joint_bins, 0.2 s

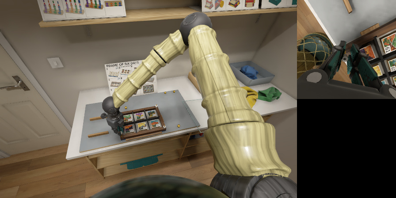R joints 111 23 45 118 92 49 51, 600 -45 952, 0 0 -100, 57 -82 0, 15. Torso joints 799. Base. Head -24 44. Camera 125 -35 1651, 66 -29 -70, -41 -91 0

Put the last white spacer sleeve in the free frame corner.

128 128 128 128 127 128 128 0 128 128 128 128 128 128
